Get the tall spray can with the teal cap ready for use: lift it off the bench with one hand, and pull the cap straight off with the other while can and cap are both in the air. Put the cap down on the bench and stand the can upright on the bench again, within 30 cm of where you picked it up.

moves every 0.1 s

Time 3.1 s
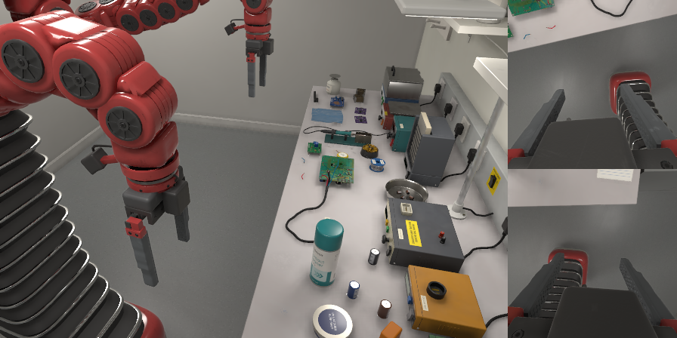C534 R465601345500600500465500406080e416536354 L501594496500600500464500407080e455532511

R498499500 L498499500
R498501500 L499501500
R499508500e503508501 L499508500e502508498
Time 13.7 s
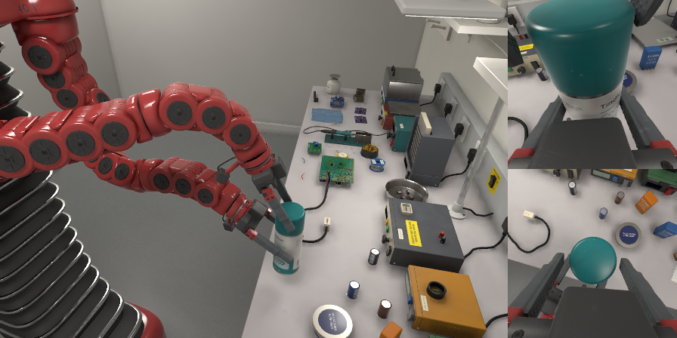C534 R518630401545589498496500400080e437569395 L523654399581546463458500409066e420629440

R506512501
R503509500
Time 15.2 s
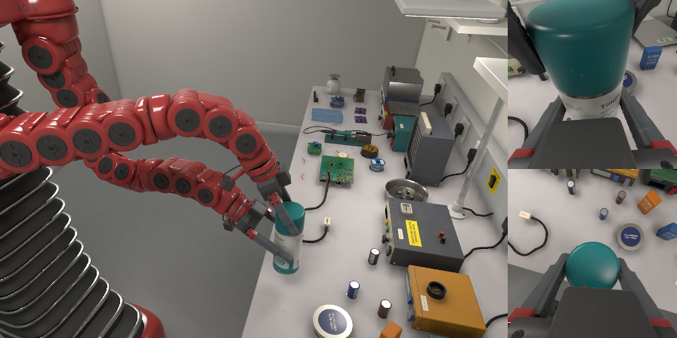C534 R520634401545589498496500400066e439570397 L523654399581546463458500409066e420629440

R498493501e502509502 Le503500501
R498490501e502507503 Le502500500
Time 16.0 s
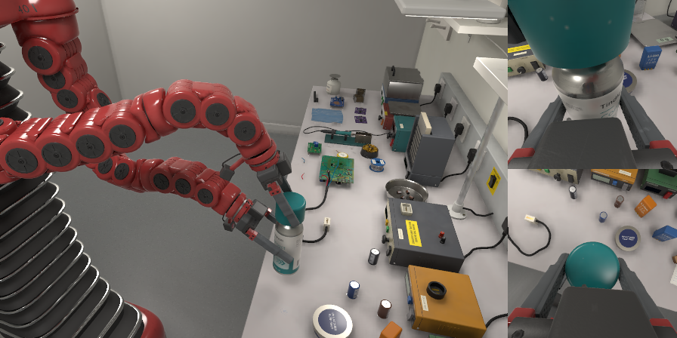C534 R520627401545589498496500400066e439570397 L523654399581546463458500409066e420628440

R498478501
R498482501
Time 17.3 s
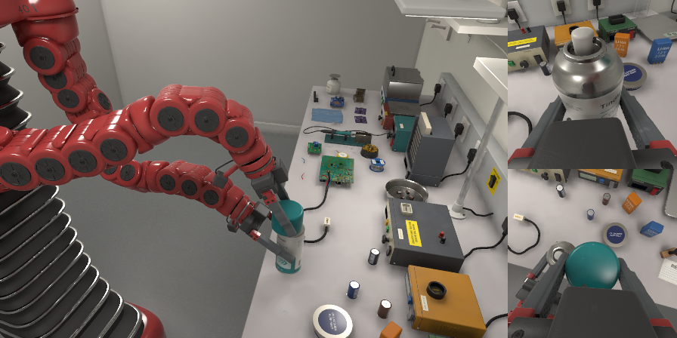C534 R517627390545589497493500400066e437575390 L525660404581545463458500409066e421632445

R487545456500504500500 L500510505
R488550463499504500500
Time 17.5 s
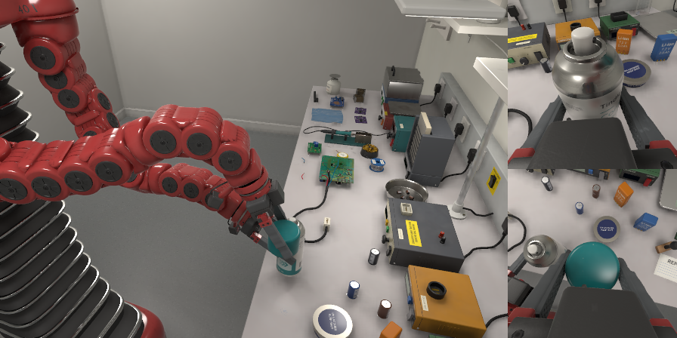C534 R515634382545589496491500400066e435583386 L526663405581545463458500409066e421634446

R489557471499504500500
R492559477499504499500
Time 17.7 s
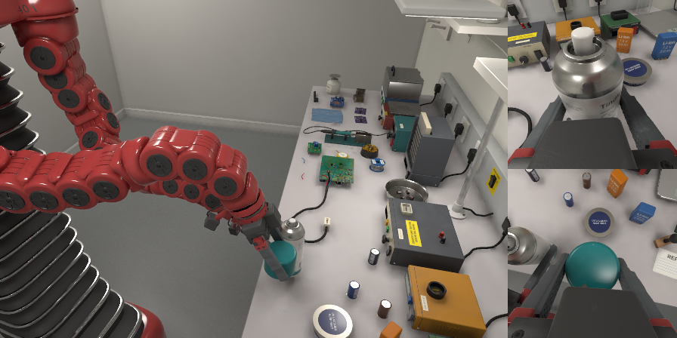C534 R513644376544589495489500401066e433590384 L525664405581545463458500409066e421634446

R494562483500504499500
R496563488500505499500
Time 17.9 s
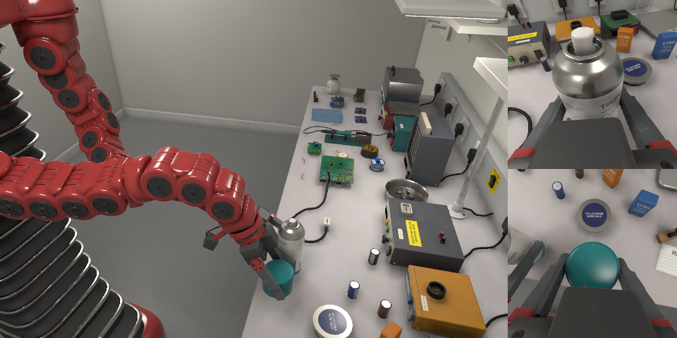C534 R512654373544589494486500401066e432597384 L525664406581545463458500409066e422634446

R497563494500505499500
R497561498
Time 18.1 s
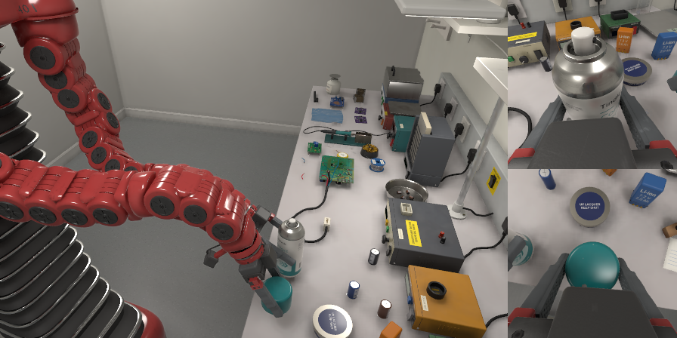C534 R512665371544589493484500401066e431602383 L525664405581545463458500409066e422634446

R497550500499503499500
R498538500500503499500
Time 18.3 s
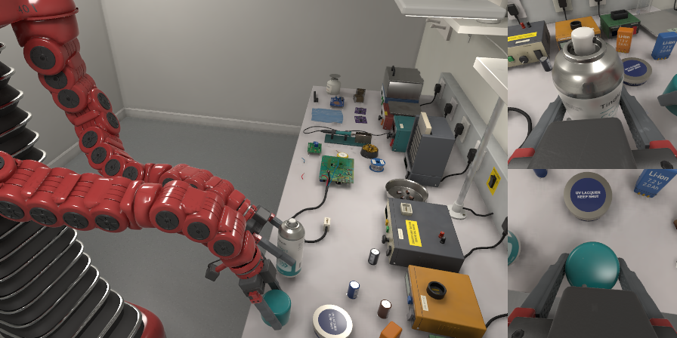C534 R512675371544589492482500402066e432605383 L526664405581545463458500409066e422634446

R498526501
R498517500
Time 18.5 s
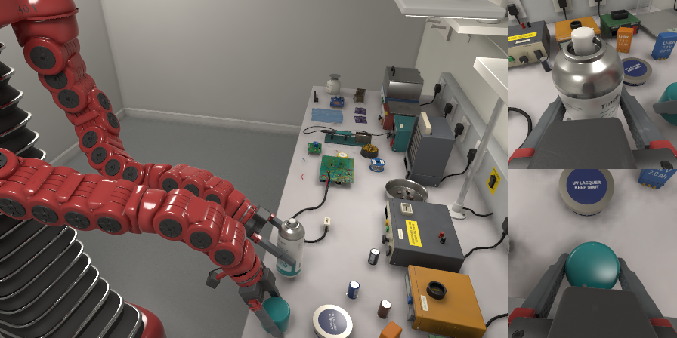C534 R512680371545589491480500402066e433606383 L525664405581545463458500409066e421634446

R497512501500501500500
R499507500
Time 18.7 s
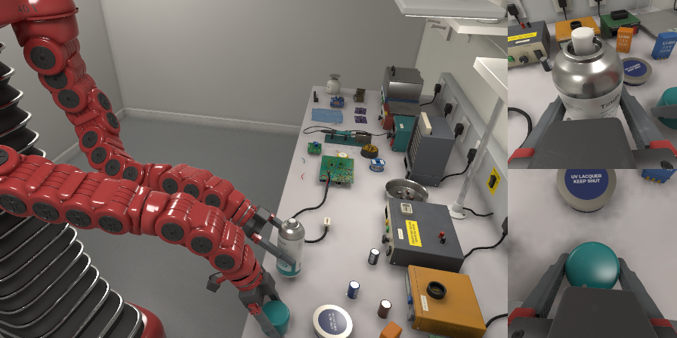C534 R512683371545589491480500402066e433606383 L525664405581545463458500409066e422634446

R498505501
R497503501
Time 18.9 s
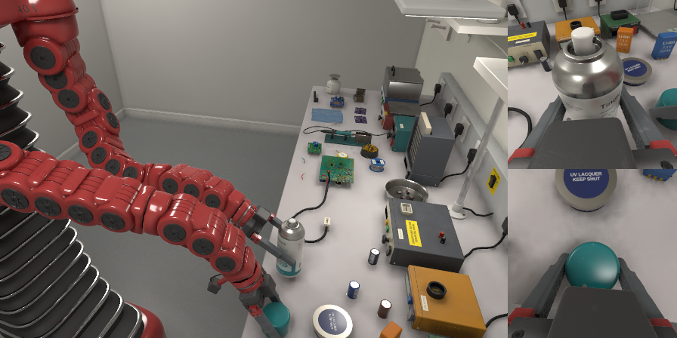C534 R512684371545589491480500402066e435605384 L525664405581545463458500409066e422634446

R497501501
hold
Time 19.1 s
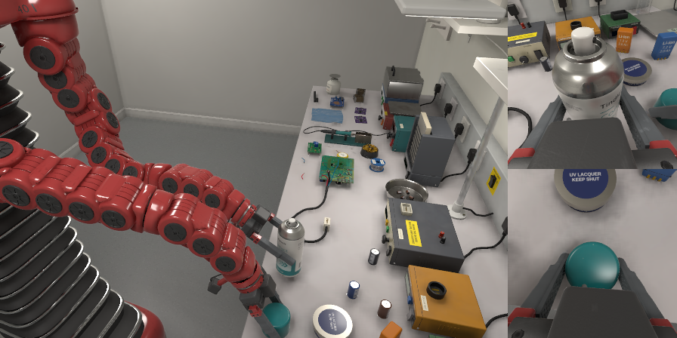C534 R512685371545589490480500402066e435605384 L525664406581545463458500409066e422634446

hold
hold
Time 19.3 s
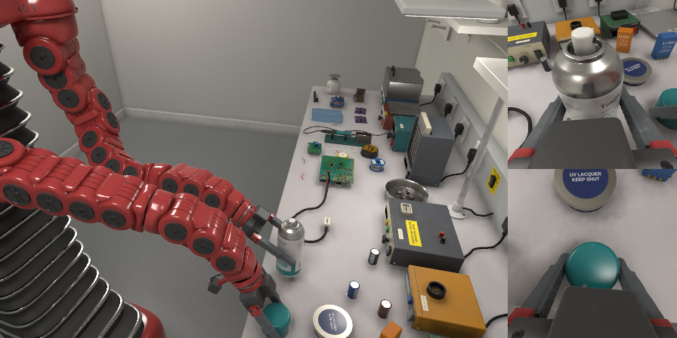C534 R512685371545589490480500402066e435605384 L525664405581545463458500409066e422634446

R496500501500500500514
hold
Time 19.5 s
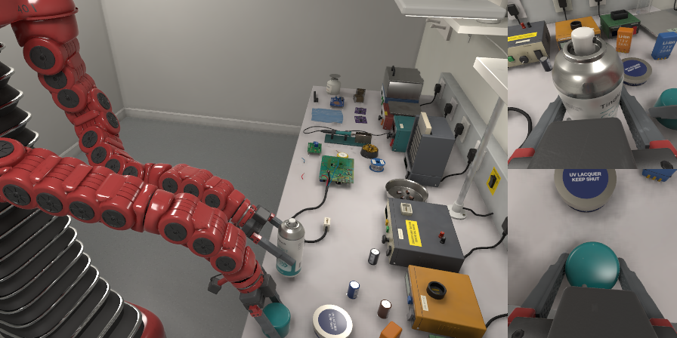C534 R512685371545589490480499402070e435605384 L525664406581545463458500409066e422634446

L499500500
R496497501 L498502500
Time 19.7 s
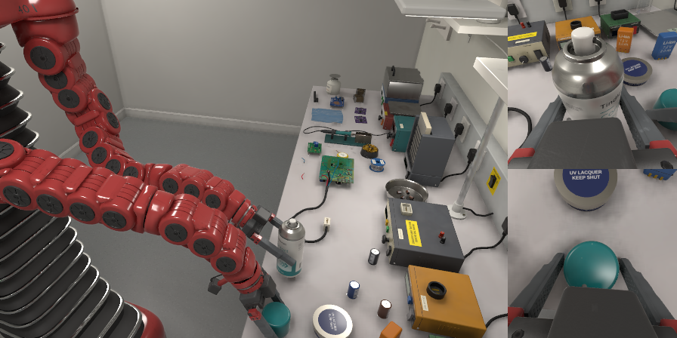C534 R512685371544589490480499402080e435605384 L526664405581545463458500409066e422634446

R494493502 L498506501
R491486502e493494492 L498509501
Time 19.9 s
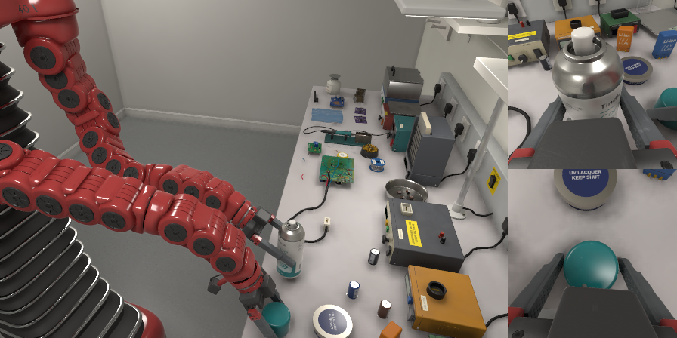C534 R512685371544589490479499402080e434605384 L526665405581545463458500409066e422635446

R487477503e488485488 L498510500
R483468503e484478486 L498508500
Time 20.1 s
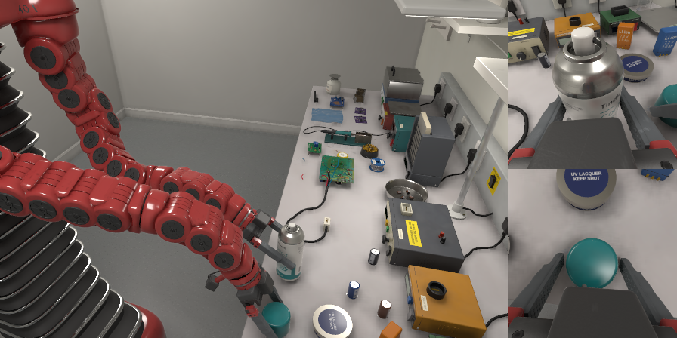C534 R510682372545589490479499402080e432603382 L526668405581545463458500409066e422636447

R479462503 L498506501
R477458503 L498506502
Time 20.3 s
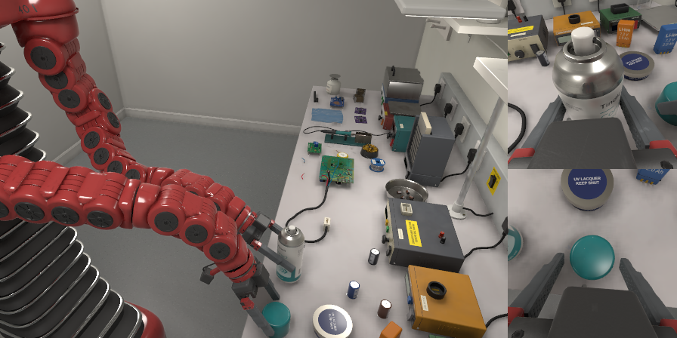C534 R508676372545589490479499402080e429599380 L526669405581545463458500409066e422637447

R478461503 L498505501
R483469503 L498504501
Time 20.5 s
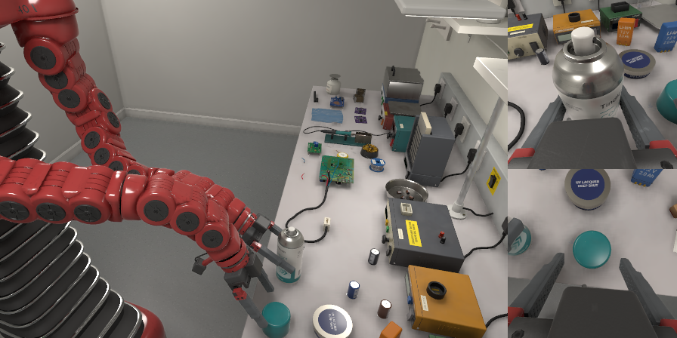C534 R504669373545589490479499402080e425594378 L525671405581545463458500409066e422637448

R488481502
L499500501
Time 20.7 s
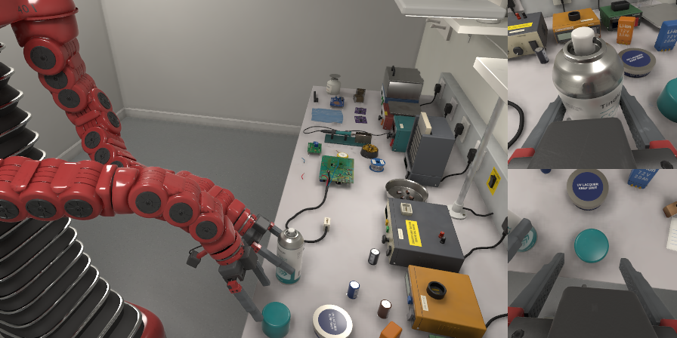C534 R502665373545589490479499402080e422592378 L525671405581545463458500409066e422638448

R496496501
L499499501
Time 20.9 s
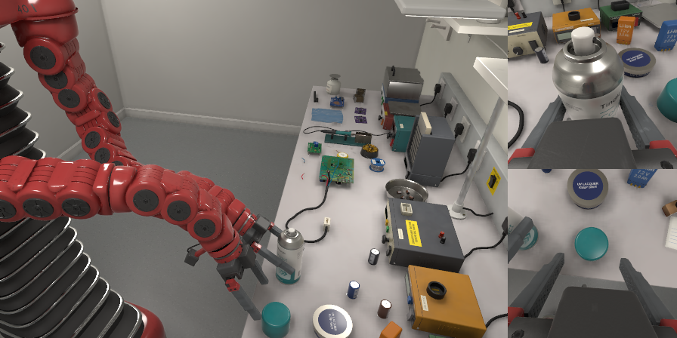C534 R502665373545589490479499402080e422591377 L525671405581545463458500409066e423637448

hold
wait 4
R500499501
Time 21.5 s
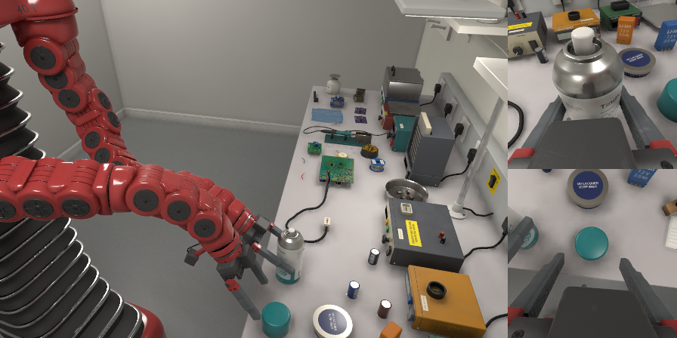C534 R502665373544589490480500402080e422591377 L525671405581545463458500409066e422637448

L499499501
hold
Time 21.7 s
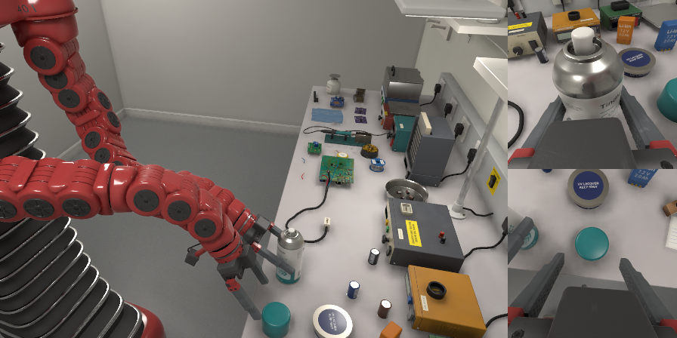C534 R502665373544589490480500402080e422592377 L525671405581545463458500409066e422637448

R499498501
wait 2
L499499500500500500514
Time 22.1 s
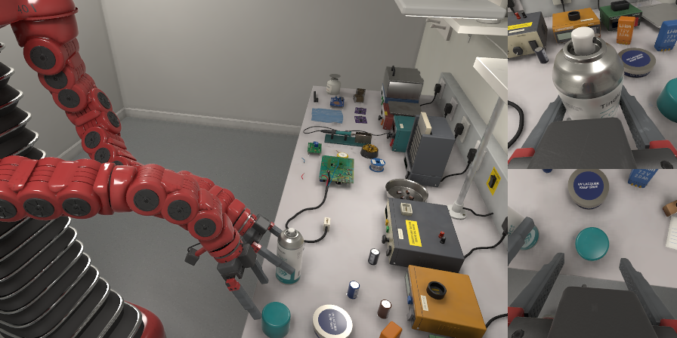C534 R502665374545589490480500402080e422591378 L525671405581545463458500409066e422638448

hold
hold
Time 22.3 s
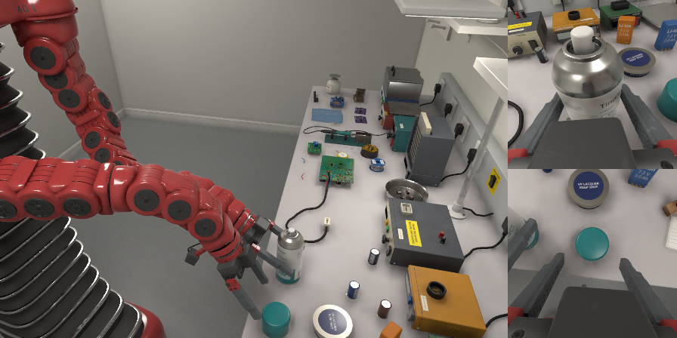C534 R502665374544589490480500402080e422591377 L525671405581545463458500409080e422638448

L499498501
L494495503
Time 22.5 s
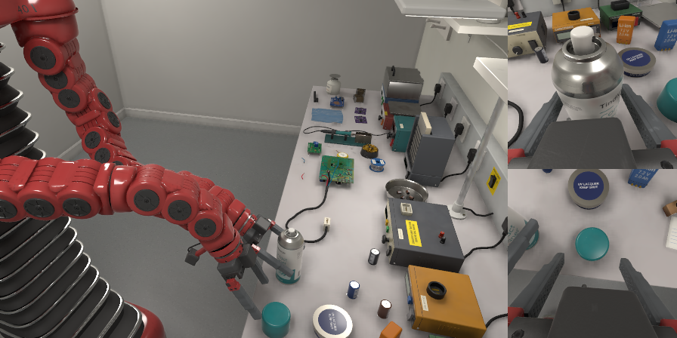C534 R502665374544589490480500402080e422591378 L525671405581545463458500409080e422638448

L486491506
L474484511
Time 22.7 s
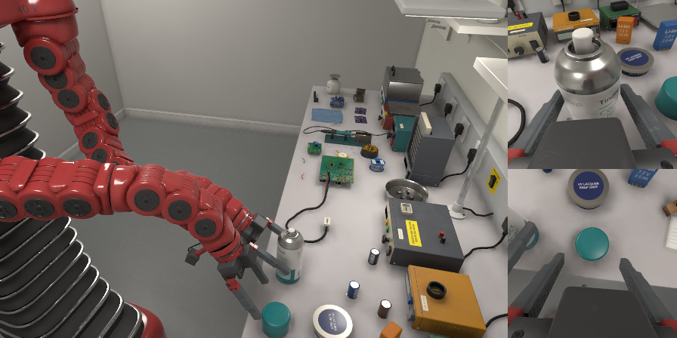C534 R502665373544589490480500402080e422591377 L523670406581545463458500409080e420637447

L463478516
L456475519
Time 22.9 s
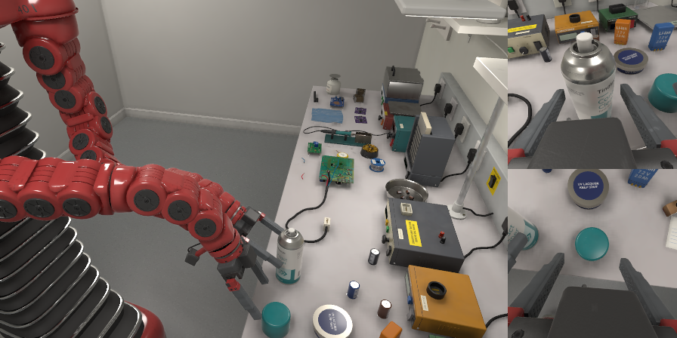C534 R502665373544589490479500402080e422591377 L517666409581545462458499409080e414637445

L454476521
L462479518
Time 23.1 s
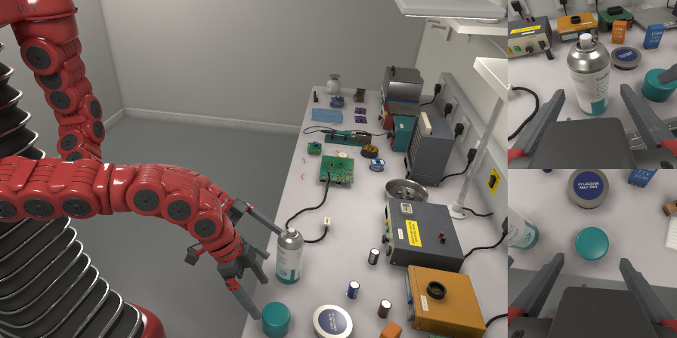C534 R502665373544589490480500402080e422591377 L511663411581545462458499409080e406636443

L472486514e474492493
L484491509
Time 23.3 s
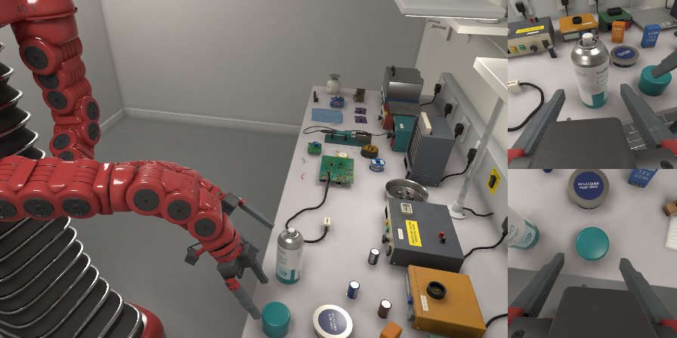C534 R502665374544589490480500402080e422591378 L505660415581545462458500409080e401635442

L492496504
hold
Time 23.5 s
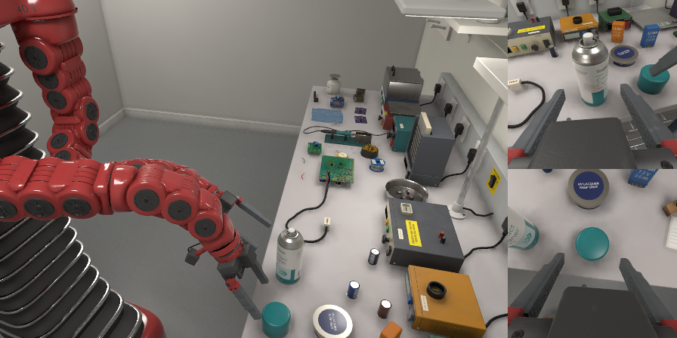C534 R502665374544589490480500402080e422591378 L504659415581545462458500409080e399634441

R499499501
hold
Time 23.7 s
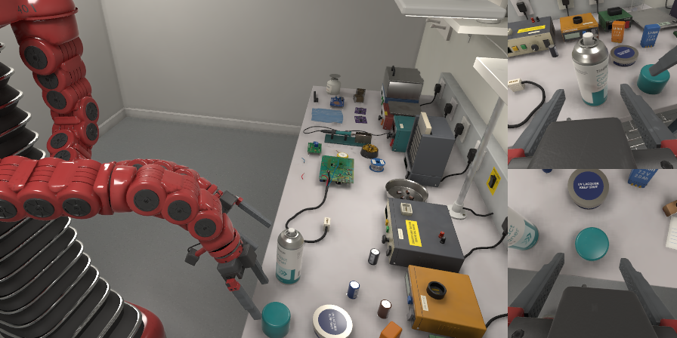C534 R502665373544589490480500402080e422591377 L504660415581545463458500409080e399634441

hold
hold
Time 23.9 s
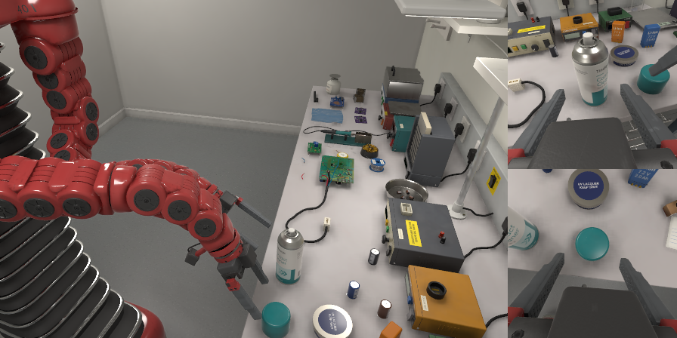C534 R502665374545589490479500402080e422592378 L504660415581545463458500409080e399634441

hold
hold
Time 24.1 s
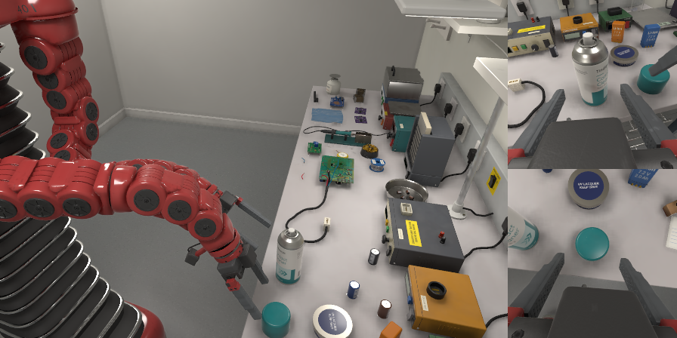C534 R502665374545589490479500402080e422592378 L504660415581545463458500409080e399634441

hold
hold
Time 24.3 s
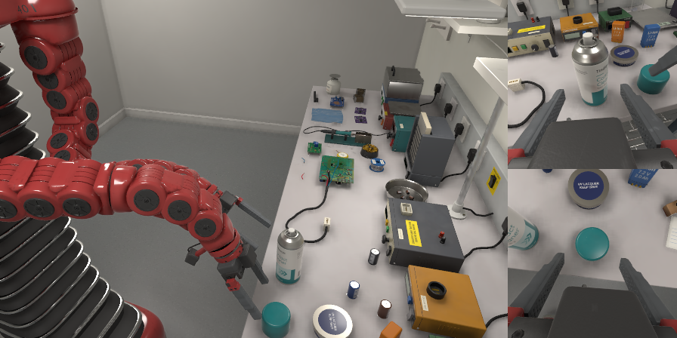C534 R502665374545589490480500402080e422592378 L504660415581545463458500409080e399634441

done
